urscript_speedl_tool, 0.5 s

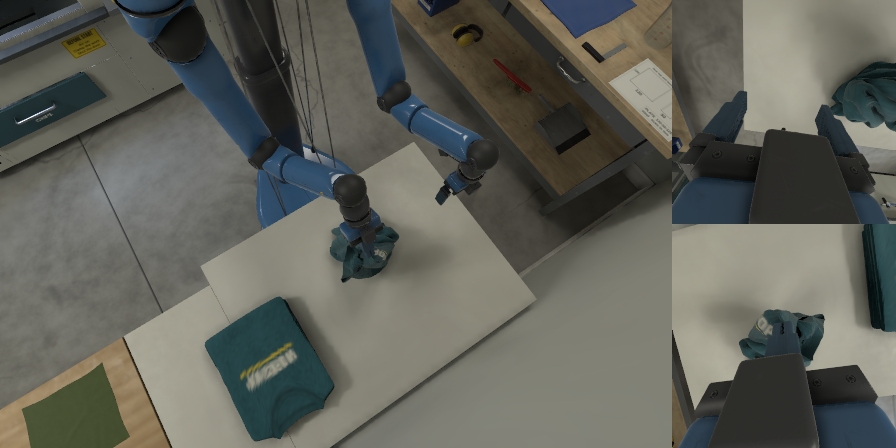R 87 969 229, 25 87 -42, -85 -1 -52, 3. L 350 1013 420, 0 100 0, -85 0 -53, 94. Base. Camera 1243, 0 95 30, 100 0 0

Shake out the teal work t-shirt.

speedl(in_tool([0.137, -0.034, -0.153, 0.07, 0.43, -0.05]), a=5) # right
rq_move(255) # right
speedl(in_tool([0.000, 0.000, 0.000, 0.00, 0.00, 0.00]), a=5) # left
rq_move(0) # left
set_base([0.000, 0.000, 0.000])
